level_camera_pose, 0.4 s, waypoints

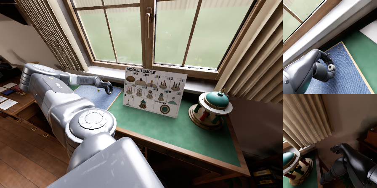R 605 383 115, -47 60 65, 83 4 56, 96, tips 15 -12 123, 21 106 124, 4 106 125, -13 107 122, -28 104 102. L -314 558 638, 0 100 0, -22 0 -98, 22, tips 15 -28 124, 24 -65 125, 6 -65 125, -10 -41 66, -22 -39 59. Base. Head 54 41. Camera 582, -3 68 73, 100 5 0
R651596279453560565583504556096t500500500i500500500m500500500r500500500l500500500 L422640409500600500478500402022t500500500i500500500m500500500r500500500l500500500 B500500500 E500500

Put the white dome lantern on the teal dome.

L422640409500600500478500402005t500498500i500501500m500505500l501499499
